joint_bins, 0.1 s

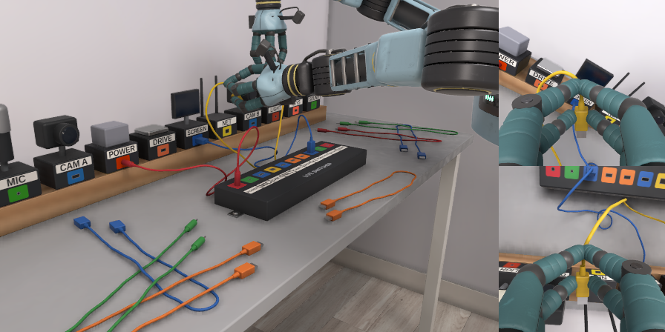R joints 131 55 -120 77 113 -102 -36, 497 -376 232, -5 4 -100, 59 81 0, 0, tips 19 -3 130, 19 6 131, -19 12 131, -19 -11 131. L joints 99 8 -104 90 12 -37 -144, 592 -182 211, 74 -64 -21, -49 -72 49, 0, tips 18 2 130, 19 -6 131, -19 -12 130, -19 12 130. Torso joints 578. Base. Camera 638 779 369, -7 -94 -32, -100 8 0

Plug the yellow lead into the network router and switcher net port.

115 123 128 122 127 139 130 0 128 128 128 128 128 128 128 128 128 128 128 128 122 130 118 139 102 112 124 0 128 128 128 128 128 128 128 128 128 128 128 128 128 128 128 128
